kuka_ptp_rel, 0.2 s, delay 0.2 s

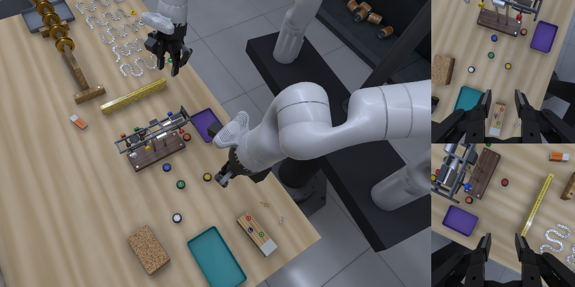R joints -13 28 -27 91 6 51 21, 582 -235 169, 21 17 -96, 57 -82 -2, 41. L joints -6 29 -30 85 3 57 42, 565 139 198, 14 -26 -96, -89 -46 -1, 40. Camera 744 364 828, -25 -41 -88, -91 40 7

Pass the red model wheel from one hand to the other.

R: PTP_REL {A1 0.38, A2 4.70, A3 -1.00, A4 -0.13, A5 0.26, A6 -8.38, A7 2.29}
R: GRIP(40.3)
L: PTP_REL {A1 2.15, A2 0.87, A3 -0.81, A4 -1.78, A5 -1.71, A6 -4.26, A7 -2.32}
